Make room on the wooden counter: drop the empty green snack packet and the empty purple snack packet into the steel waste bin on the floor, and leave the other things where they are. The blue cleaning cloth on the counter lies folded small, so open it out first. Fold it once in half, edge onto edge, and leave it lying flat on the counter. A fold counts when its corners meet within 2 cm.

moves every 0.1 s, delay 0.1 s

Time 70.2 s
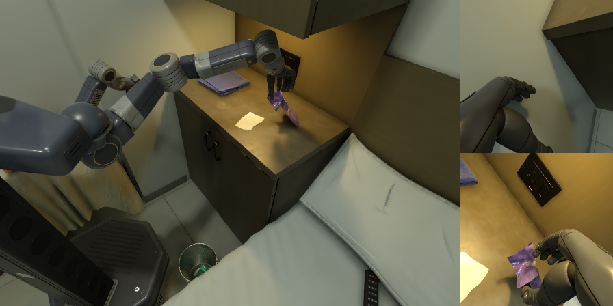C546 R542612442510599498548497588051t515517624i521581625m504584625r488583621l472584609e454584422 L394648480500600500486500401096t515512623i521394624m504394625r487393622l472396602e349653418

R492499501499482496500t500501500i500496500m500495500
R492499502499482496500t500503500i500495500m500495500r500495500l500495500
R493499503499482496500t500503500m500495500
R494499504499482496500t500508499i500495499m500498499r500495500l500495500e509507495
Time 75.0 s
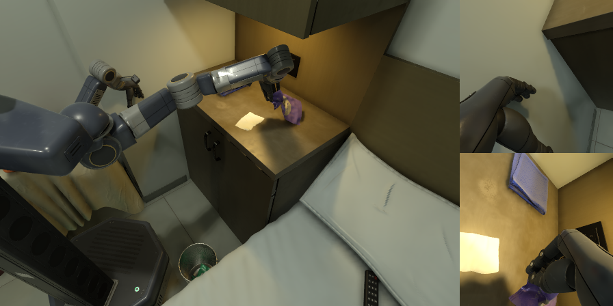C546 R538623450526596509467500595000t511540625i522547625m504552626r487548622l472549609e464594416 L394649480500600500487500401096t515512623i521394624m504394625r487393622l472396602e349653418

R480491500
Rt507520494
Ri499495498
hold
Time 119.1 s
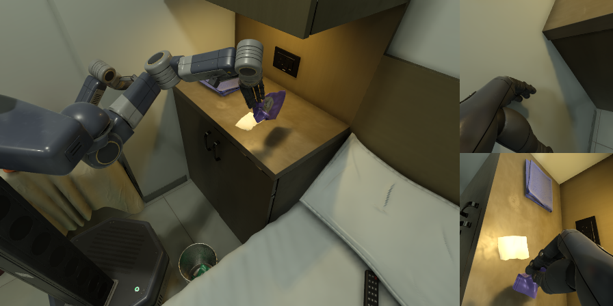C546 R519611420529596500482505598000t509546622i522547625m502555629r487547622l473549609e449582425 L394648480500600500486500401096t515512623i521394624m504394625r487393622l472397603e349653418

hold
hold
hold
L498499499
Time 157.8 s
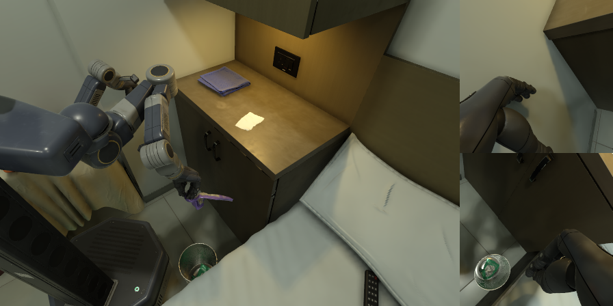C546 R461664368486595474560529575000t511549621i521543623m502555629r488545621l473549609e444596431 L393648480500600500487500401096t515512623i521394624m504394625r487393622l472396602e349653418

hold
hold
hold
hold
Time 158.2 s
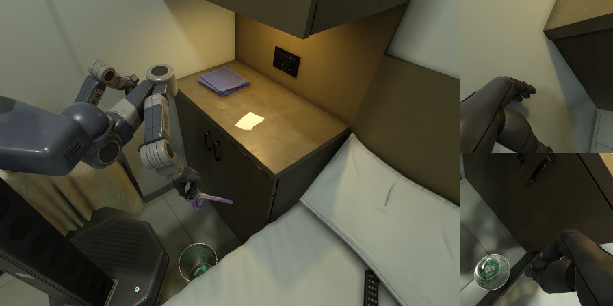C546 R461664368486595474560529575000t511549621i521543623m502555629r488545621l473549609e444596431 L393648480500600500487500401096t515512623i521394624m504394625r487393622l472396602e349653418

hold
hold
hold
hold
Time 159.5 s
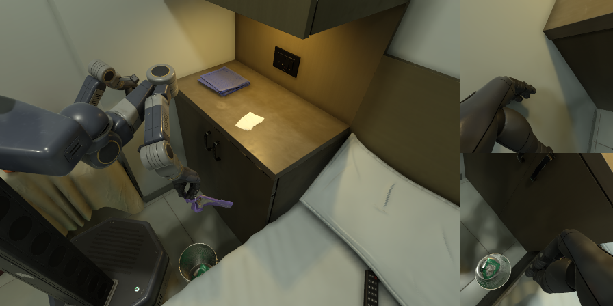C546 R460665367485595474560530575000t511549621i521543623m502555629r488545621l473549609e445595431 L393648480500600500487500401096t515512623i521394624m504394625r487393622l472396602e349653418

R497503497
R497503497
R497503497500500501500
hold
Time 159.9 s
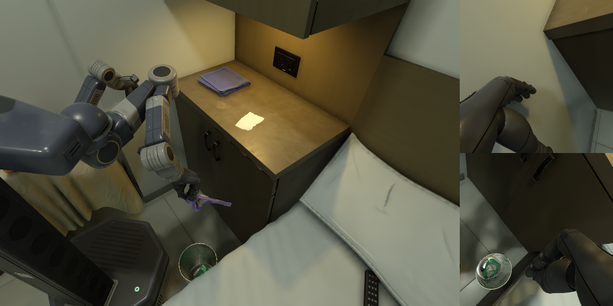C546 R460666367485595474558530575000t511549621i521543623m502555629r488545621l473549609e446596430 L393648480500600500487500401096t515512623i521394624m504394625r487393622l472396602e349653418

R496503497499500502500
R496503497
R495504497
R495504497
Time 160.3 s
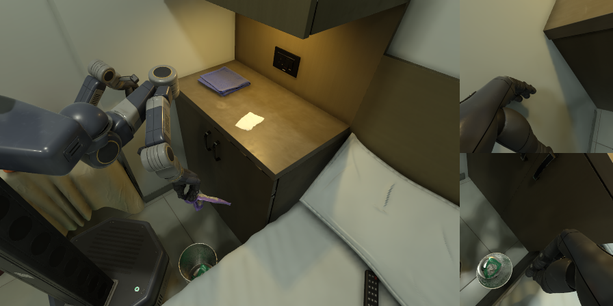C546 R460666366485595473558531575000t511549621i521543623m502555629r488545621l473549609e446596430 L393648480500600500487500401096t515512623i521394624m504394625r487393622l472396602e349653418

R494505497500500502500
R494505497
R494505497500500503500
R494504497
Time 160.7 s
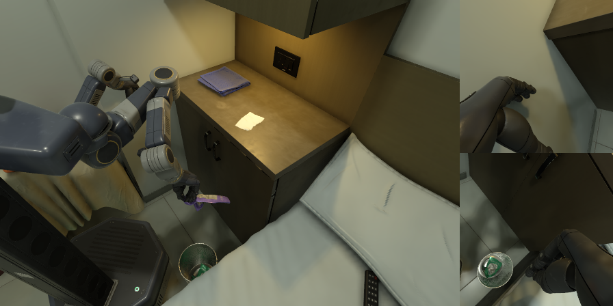C546 R459667366485595473557531576000t511549621i521543623m502555629r488545621l473549609e447597430 L393648480500600500486500401096t515512623i521394624m504394625r487393622l472396602e349653418

R494504497
R495504497499500502500
R495504497
hold
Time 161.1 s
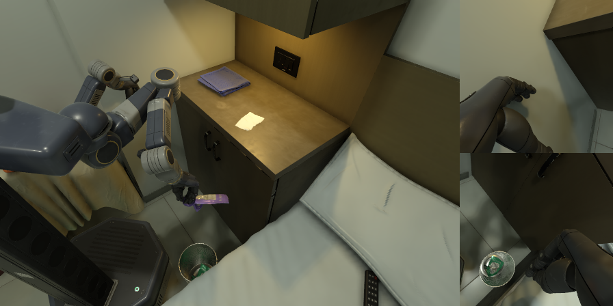C546 R458668365483595472557532576000t511549621i521543623m502555629r488545621l473549609e447598430 L393648480500600500487500401096t515512623i521394624m504394625r487393622l472396602e349653418

R496503498500500502500
R496503497
R496503497500499502500
R497504497
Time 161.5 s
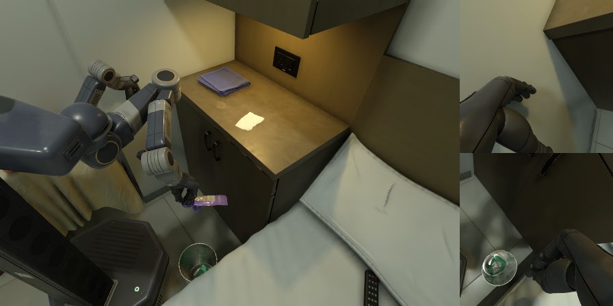C546 R457669365482594472556533576000t511549621i521543623m502555629r488545621l473549609e448599429 L393648480500600500487500401096t515512623i521394624m504394625r487393622l472396602e349653418

R497504497
R497503498500500501500
R498502498
R498502498
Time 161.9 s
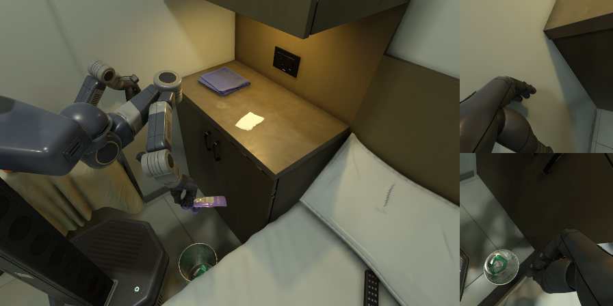C546 R456671364481594471555534576000t511549621i521543623m502555629r488545621l473549609e449600429 L393648480500600500487500401096t515512623i521394624m504394625r487393622l472396602e349653418

R499501498500500501500
R499501499
R499502499500499500500
R498502499
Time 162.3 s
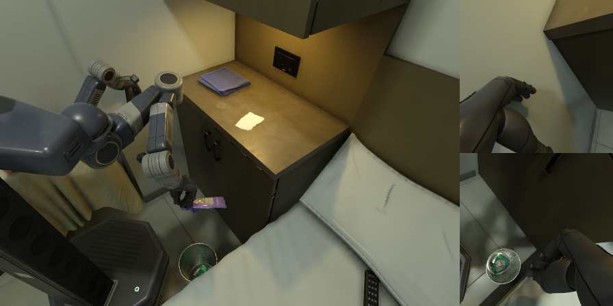C546 R456671364480594471554535576000t511549621i521543623m502555629r488545621l473549609e449601429 L393648480500600500487500401096t515512623i521394624m504394625r487393622l472396602e349653418

R497502498499500501500
R497503498499500501500
R497503498500499501500
hold
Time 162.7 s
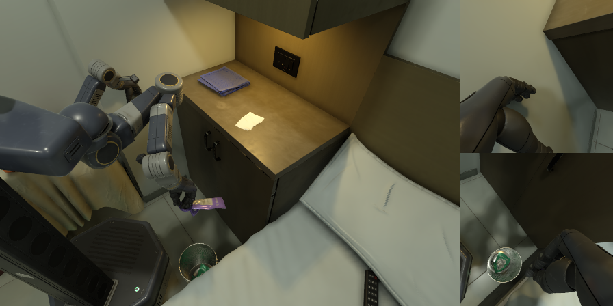C546 R455673363480593470553536576000t511549621i521543623m502555629r488545621l473549609e449602429 L393648480500600500487500401096t515512623i521394624m504394625r487393622l472396602e349653418

R498501498
R498502498
R498502498500500501500
R498502498
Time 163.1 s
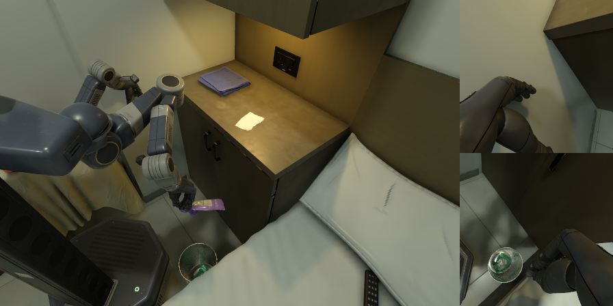C546 R455673363479593470553536577000t511549621i521543623m502555629r488545621l473549609e450603428 L393648480500600500487500401096t515512623i521394624m504394625r487393622l472396602e349653418

hold
R498501499500499500500
R498502498499499500500
R497503498
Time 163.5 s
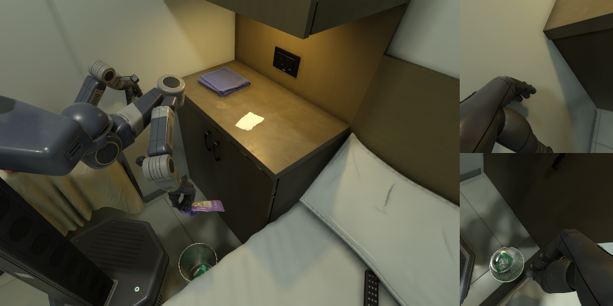C546 R454674362479593469552537577000t511549621i521543623m502555629r488545621l473549609e450604428 L393648480500600500487500401096t515512623i521394624m504394625r487393622l472396602e349653418

R497503498500500501500
R497502498
R498502498500500501500
R498502499e500497499
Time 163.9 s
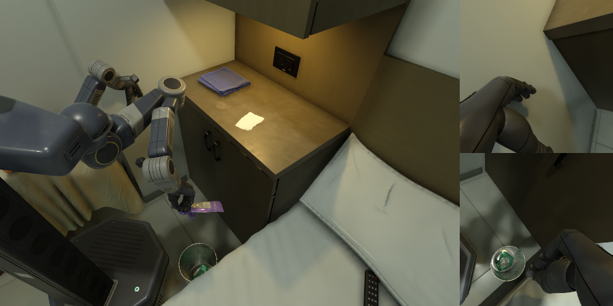C546 R454675362478592469552538577000t511549621i521543623m502555629r488545621l473549609e451605428 L393648480500600500487500401096t515512623i521394624m504394625r487393622l472396602e349653418

R498502499500499501500e500498500
R498501499
R498502498
R498502498
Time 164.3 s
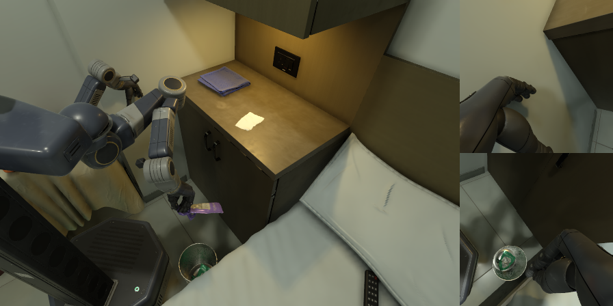C546 R453676362477592469551539577000t511549621i521543623m502555629r488545621l473549609e451605427 L393648480500600500487500401096t515512623i521394624m504394625r487393622l472396602e349653418

R498502498499500501500
R497503498
R497503498500499501500
R497502498
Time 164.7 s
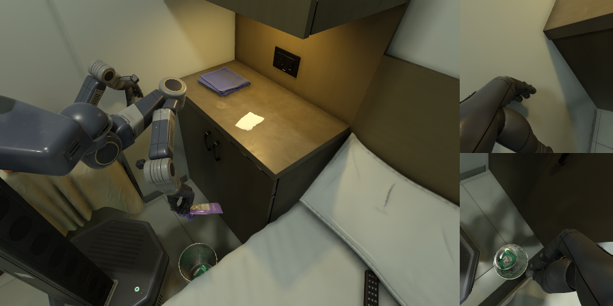C546 R453677361477592468550540577000t511549621i521543623m502555629r488545621l473549609e451606427 L393648480500600500487500401096t515512623i521394624m504394625r487393622l472396602e349653418

R498502499
R498502499
hold
R498501498500499501500
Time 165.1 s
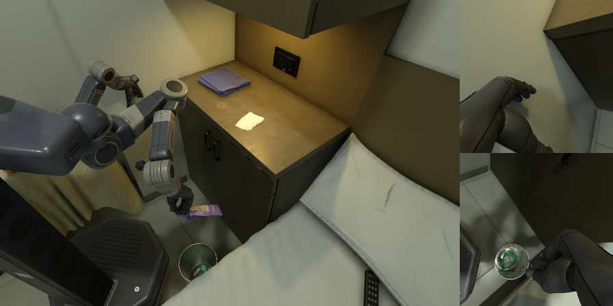C546 R452678361476592468549540577000t511549621i521543623m502555629r488545621l473549609e452607427 L393648480500600500487500401096t515512623i521394624m504394625r487393622l472396602e349653418

hold
R499500499500500500500
hold
hold
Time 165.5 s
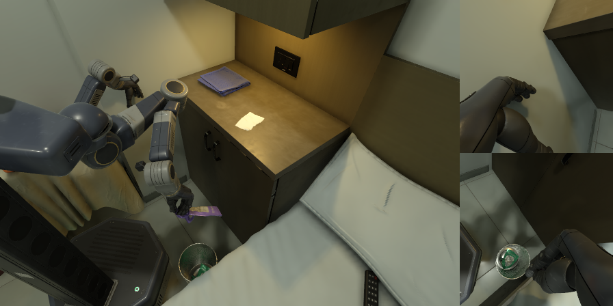C546 R452678361476591468549540577000t511549621i521543623m502555629r488545621l473549609e452607427 L393648480500600500487500401096t515512623i521394624m504394625r487393622l472396602e349653418

hold
R499501499
hold
R498502498499499501500
R497503498
R497503498
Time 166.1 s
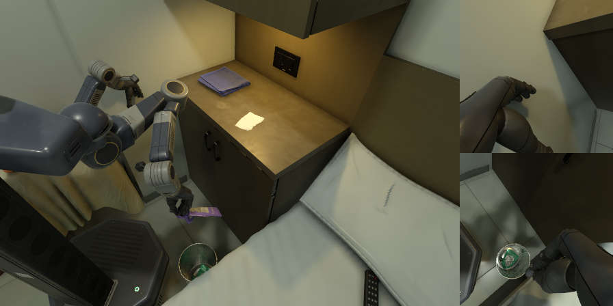C546 R452679360476591467548541577000t511549621i521543623m502555629r488545621l473549609e452608427 L393648480500600500487500401096t515512623i521394624m504394625r487393622l472396602e349653418

R497503499500500501500
R498503499500500501500
R499502499
R499502498500499501500
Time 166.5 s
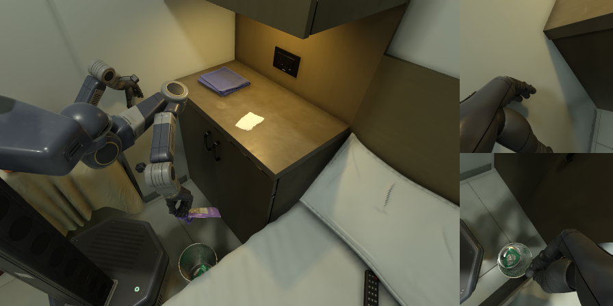C546 R451680360475591466547542578000t511549621i521543623m502555629r488545621l473549609e452609427 L393648480500600500487500401096t515512623i521394624m504394625r487393622l472396602e349653418

R498502498
R498502499
R497503499500500501500
R498503498
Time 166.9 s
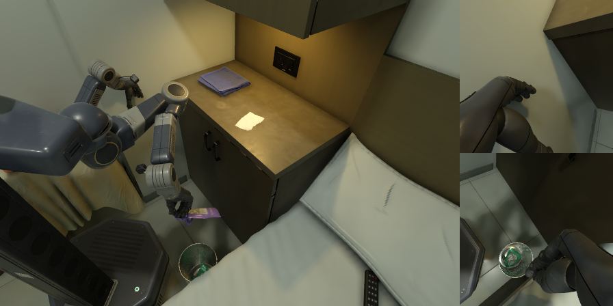C546 R451681360474590466546542578000t511549621i521543623m502555629r488545621l473549609e452610427 L393648480500600500487500401096t515512623i521394624m504394625r487393622l472396602e349653418

R498503498499499501500
hold
R498502499
R498502499
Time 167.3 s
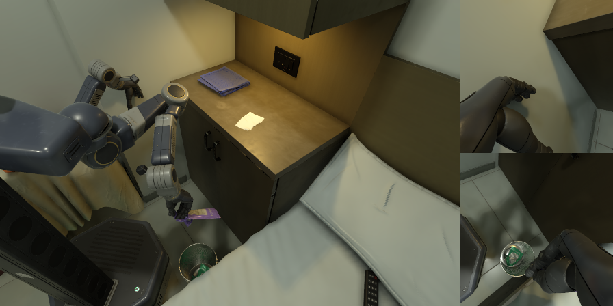C546 R450682359474590465545544578000t511549621i521543623m502555629r488545621l473549609e451611427 L393648480500600500487500401096t515512623i521394624m504394625r487393622l472396602e349653418

R498502499
R498503499500499501500
R498503498
R499503498500499501500
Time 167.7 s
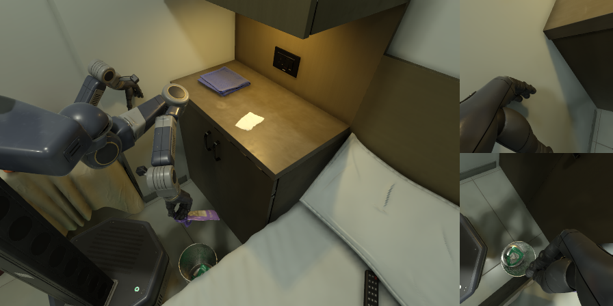C546 R450684359473590465544544578000t511549621i521543623m502555629r488545621l473549609e452612427 L393648480500600500487500401096t515512623i521394624m504394625r487393622l472396602e349653418

R499503499
R499502499
R498502499499500501500
R498502499
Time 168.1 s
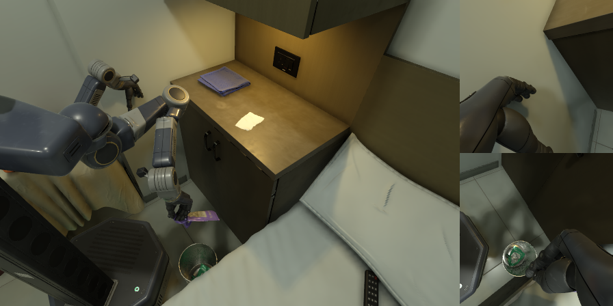C546 R449685359473589464543545578000t511549621i521543623m502555629r488545621l473549609e451613427 L393648480500600500487500401096t515512623i521394624m504394625r487393622l472396602e349653418

R498502499500499501500
R498503499e501500500
R498504499500499501500e500500500
R499503499e499501501
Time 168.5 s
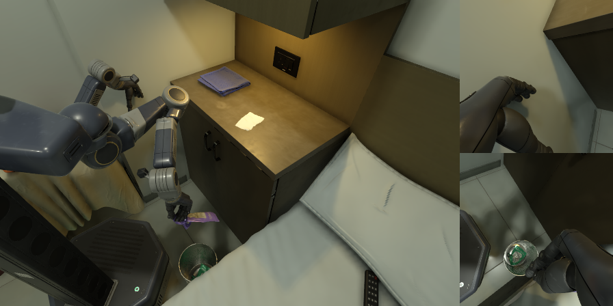C546 R449686359472589463542546578000t511549621i521543623m502555629r488545620l473549609e451613427 L393648480500600500487500401096t515512623i521394624m504394625r487393622l472396602e349653418

R499503499e499501502
Re499501501
R498502499500499501500
R499502499
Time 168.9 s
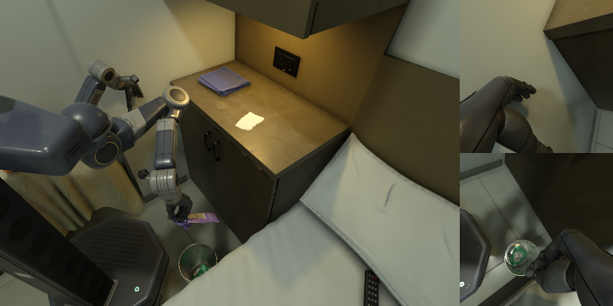C546 R449687358471588463541546578000t511549621i521543623m502555629r488545620l473549609e451614427 L393648480500600500487500401096t515512623i521394624m504394625r487393622l472396602e349652418

R499502499
R499502499499500500500
R499502499
R498503499500499501500
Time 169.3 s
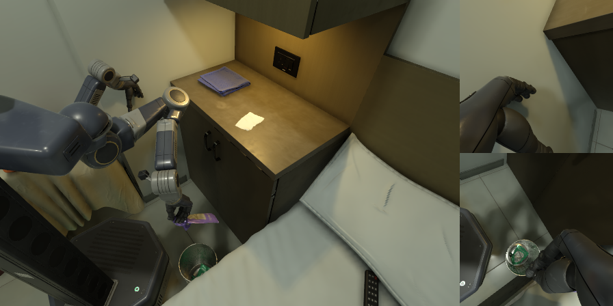C546 R449688358471588462540547578000t511549621i521543623m502555629r488545620l473549609e450614427 L393648480500600500487500401096t515512623i521394624m504394625r487393622l472396602e349652418

R498504499500499501500
R498504499
R498504499499499501500
R498504499
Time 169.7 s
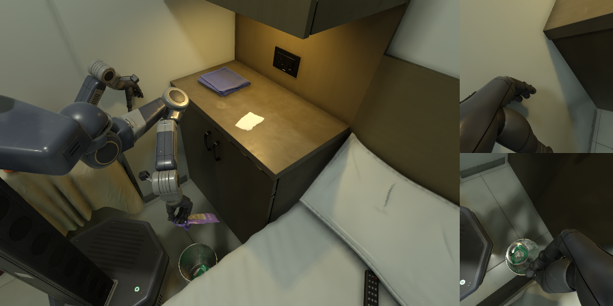C546 R449689358471588461540548579000t511549621i521543623m502555629r488544620l473549609e450615427 L393648480500600500487500401096t515512623i521394624m504394625r487393622l472396602e348652418

R497504499500499502500
R497505499
R497505499
R497507498500499502500
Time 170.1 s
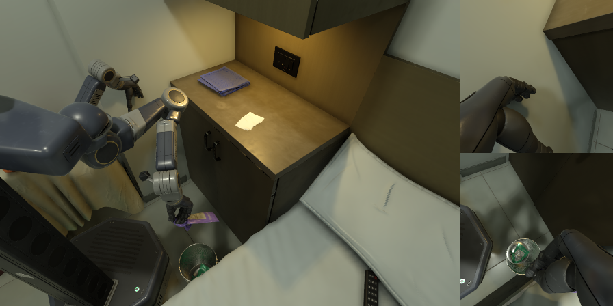C546 R449690358471587460539548579000t511549621i521543623m502555629r488543620l473548609e450615427 L393648480500600500487500401096t515512623i521394624m504394625r487393622l472396602e348652418

R497508498499499503500
R496508498
R496509498
R496510498499498503500
R496511498
R496512498499498504500e500504500
R496513498e498507501
R496515498498497504500e497507500
R496517498
R496518498498497505500
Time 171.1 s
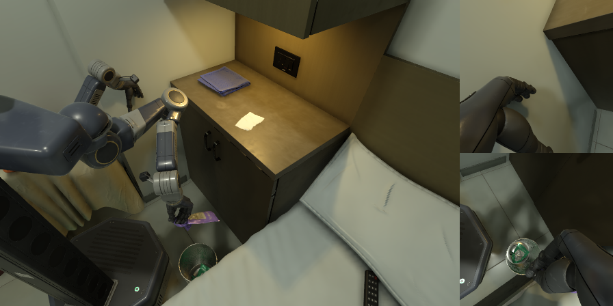C546 R449690358472587460538548579000t511549621i521543623m502555629r488543619l473548609e449616427 L393648480500600500487500401096t515512623i521394624m504394625r487393622l472396602e348652418

R496519498
R496518499
R495518500499496506500
R495516501
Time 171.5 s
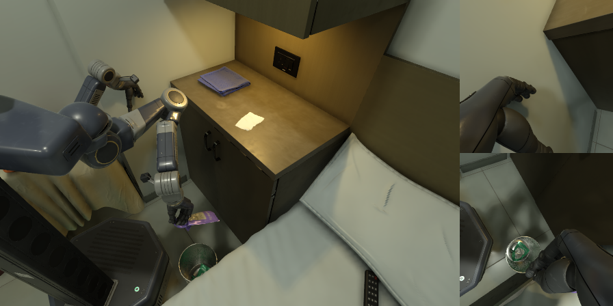C546 R449693357472586458537551578000t511548621i521542623m502554629r489541618l474547609e449616428 L393648480501600501486501401096t515512623i521394624m504394625r487393622l472396602e348653418

R495513501 L500499499
hold
R498501500500500502500
hold
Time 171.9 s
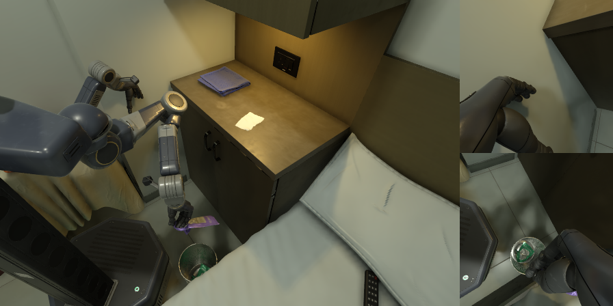C546 R448696358469585457533552579000t511548621i521543623m502554629r488544620l473549609e448619428 L393649480500600500487500401096t515512623i521394624m504394625r487393622l472396602e348653418

L499496500
L499497499
Ll499498499
L500500499l500499500
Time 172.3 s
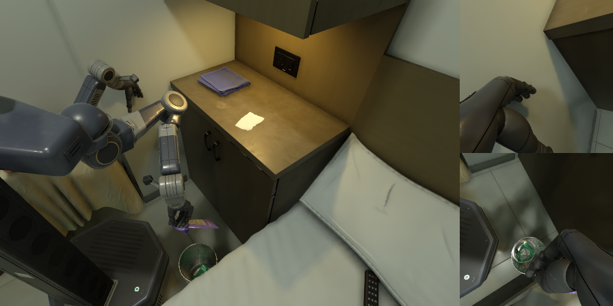C546 R448696358469585457533552579000t511548621i521543623m502555629r488545621l473549609e448619428 L393648480500600500486500401096t515512623i521394624m504394625r487393622l472396602e349652418

hold
R499501500 L498501500
hold
hold
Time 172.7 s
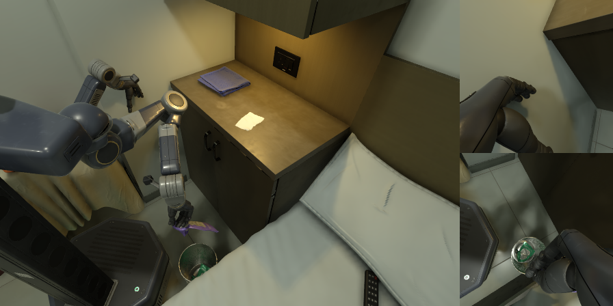C546 R448696358469585457533552579000t511548621i521543623m502555629r488545621l473549609e448618428 L393648480500600500486500401096t515512623i521394624m504394625r487393622l472396602e349652418

hold
Ll499500500
hold
hold
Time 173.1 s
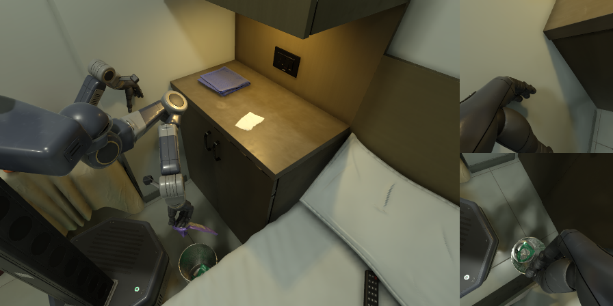C546 R448696358469585457533552579000t511548621i521543623m502555629r488545621l473549609e448618428 L393648480500600500486500401096t515512623i521394624m504394625r487393622l472396602e349652418

hold
L499500499
Ll499499499
Ll500499499
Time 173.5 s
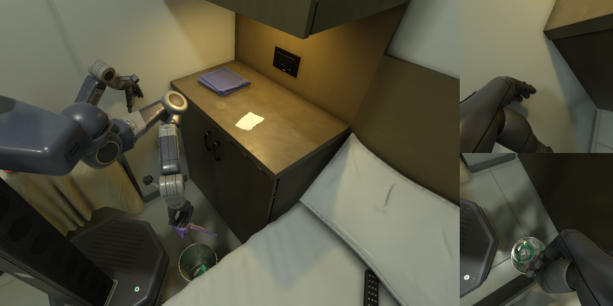C546 R448696358469585457533552579000t511548621i521543623m502555629r488545621l473549609e448619428 L393648480500600500487500401096t515512623i521394624m504394625r487393622l472397603e349652418

hold
Ll500498499
hold
hold
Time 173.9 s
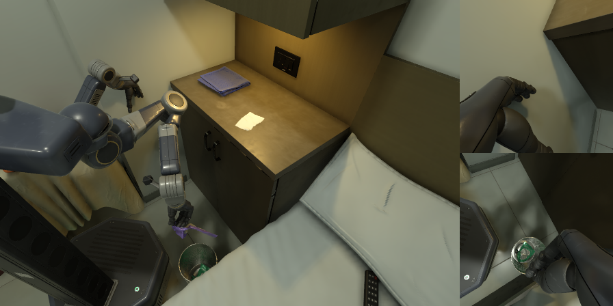C546 R448696358469585457533552579000t511548621i521543623m502555629r488545621l473549609e448619428 L393648480500600500487500401096t515512623i521394624m504394625r487393622l472397603e349652418

hold
hold
hold
hold
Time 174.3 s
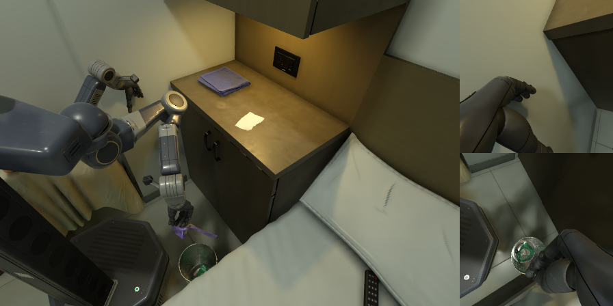C546 R448696358469585457533552579000t511548621i521543623m502555629r488545621l473549609e448619428 L393648480500600500487500401096t515512623i521394624m504394625r487393622l472396602e349653418

hold
R499502499
R499503499500499501500
R499504500499499501500
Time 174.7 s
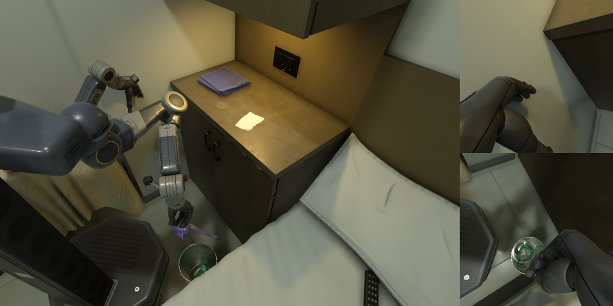C546 R448697358468584457532552579000t511548621i521543623m502555629r488545621l473549609e448619428 L393648480500600500487500401096t515512623i521394624m504394625r487393622l472396602e349653418

R500503500
R500503500500499500500
R499502499
R499502499
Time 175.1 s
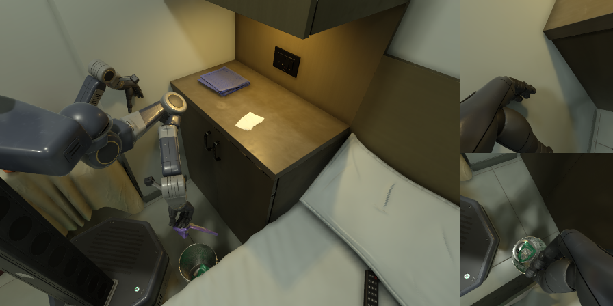C546 R448698358469584456531553579000t511548621i521543623m502555629r488545621l473549609e447620428 L393648480500600500487500401096t515512623i521394624m504394625r487393622l472396602e349653418

R499502500500500501500
R499502500499499501500
R499502500
R500502499
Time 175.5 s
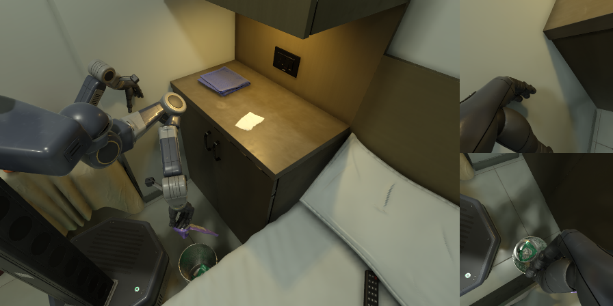C546 R448699358468583455529554579000t511548621i521543623m502555629r488545621l473549609e446620428 L393648480500600500487500401096t515512623i521394624m504394625r487393622l472396602e349653418

R500503499
R499504500500499501500
R499503500
R500502500
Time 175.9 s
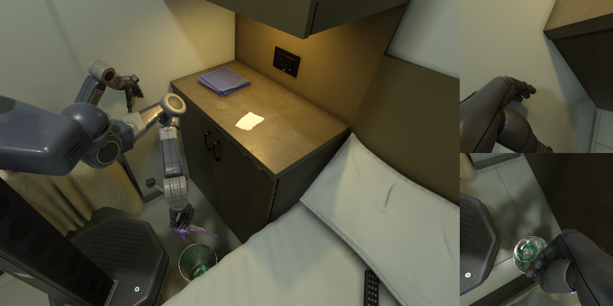C546 R448701358468583454528555579000t511548621i521543623m502555629r488545621l473549609e446621428 L393648480500600500487500401096t515512623i521394624m504394625r487393622l472396602e349653418

R500502499499499500500
R499502499
R499502500
R499502500500500501500
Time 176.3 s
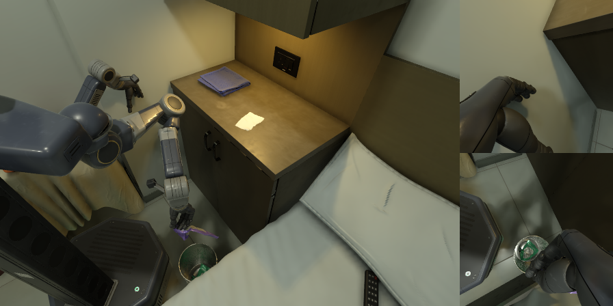C546 R448702358468582453527555579000t511548621i521543623m502555629r488545621l473549609e445622428 L393648480500600500487500401096t515512623i521394624m504394625r487393622l472396602e349653418

R499502499
R500502499500499500500
R500502500500499500500e500498501
R499503500500499501500e501498500
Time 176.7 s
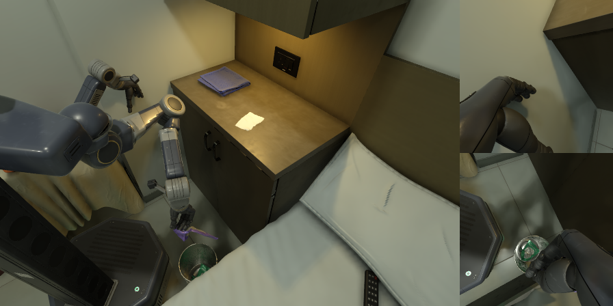C546 R448703358468582452526556579000t511548621i521543623m502555629r488545621l473549609e445622428 L393648480500600500487500401096t515512623i521394624m504394625r487393622l472396602e349653418

R499503500
R500503499499499500500
R500502499
R499501500
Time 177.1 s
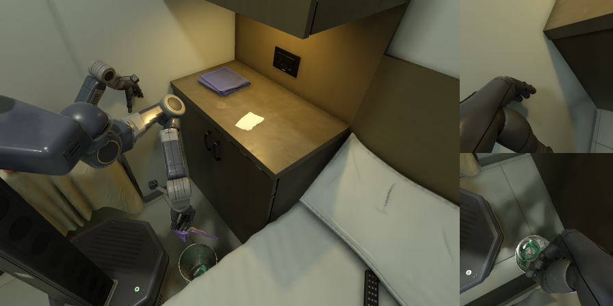C546 R448704358468581451525557578000t511548621i521543623m502555629r488545621l473549609e445623428 L393648480500600500487500401096t515512623i521394624m504394625r487393622l472396602e349652418

R499502500500500501500
R500502500
R500502500500499500500
R500502500500499500500
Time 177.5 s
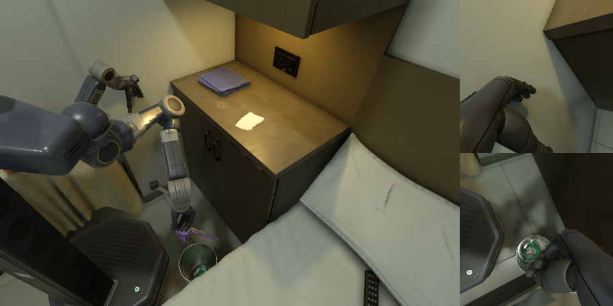C546 R448705358467581451524557578000t511548621i521543623m502555629r488545621l473549609e445623428 L393648480500600500487500401096t515512623i521394624m504394625r487393622l472396602e349652418

hold
R499502499
R499503499499499501500
R499503500
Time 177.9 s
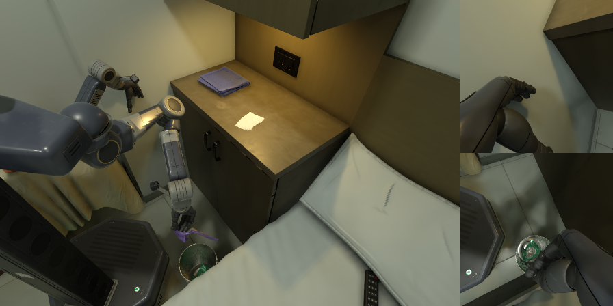C546 R448706358467580450522558578000t511548621i521543623m502555629r488545621l473549609e444624428 L393648480500600500487500401096t515512623i521394624m504394625r487393622l472396602e349652418

R499503500
R500503499500499500500
R500502499
R500501500
